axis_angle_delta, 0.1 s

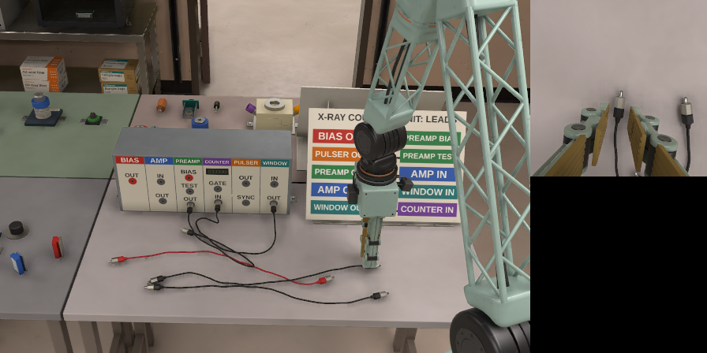R 187 -441 47, -5 0 -100, -5 100 0, 27. Camera 432 692 1087, 1 -81 -58, -100 -2 2

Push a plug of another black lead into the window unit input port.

position: 0.0 0.0 -1.2; rotation: -0.89 -0.12 0.44 0.1
